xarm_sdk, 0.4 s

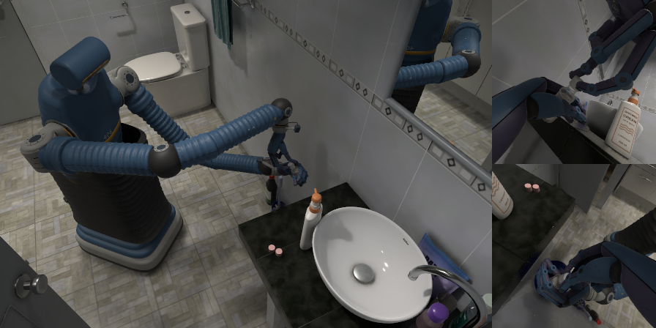R 926 133 835, 55 8 -83, -61 -64 -47, 19, tips 15 24 144, 24 58 143, 5 59 142, -9 35 58. L 969 87 784, 49 -85 16, -70 -50 -52, 0, tips 15 -35 144, 22 -52 141, 6 -46 140, -11 -46 137. Camera 1136 -853 1867, -27 64 -72, 94 35 -3
right.set_servo_cartesian([925.5, 132.8, 834.9, -150.6, -17.8, -53.1])
right.set_gripper_position(141)
right.move_thumb(14.8, 24.2, 144.4)
right.move_index(23.6, 58.3, 142.6)
right.move_middle(5.4, 58.5, 142.3)
right.move_ring(-8.8, 35.5, 57.7)
left.set_servo_cartesian([968.9, 86.8, 783.6, -72.6, -57.3, -164.8])
left.set_gripper_position(0)
left.move_thumb(15.1, -34.8, 144.2)
left.move_index(22.5, -51.6, 141.4)
left.move_middle(6.0, -46.1, 140.5)
left.move_ring(-11.2, -46.4, 137.0)

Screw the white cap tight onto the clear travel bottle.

right.set_servo_cartesian([926.5, 133.1, 833.3, -150.5, -17.8, -53.1])
right.set_gripper_position(31)
right.move_thumb(15.3, 34.9, 144.4)
right.move_index(22.6, 53.0, 140.1)
right.move_middle(6.1, 52.6, 139.5)
right.move_ring(-8.8, 34.7, 58.1)
left.set_servo_cartesian([968.9, 87.0, 783.6, -72.6, -57.3, -164.8])
left.move_thumb(15.2, -41.0, 143.5)
left.move_index(21.6, -46.8, 139.7)
left.move_middle(6.0, -46.2, 140.5)
left.move_ring(-11.2, -46.0, 136.8)
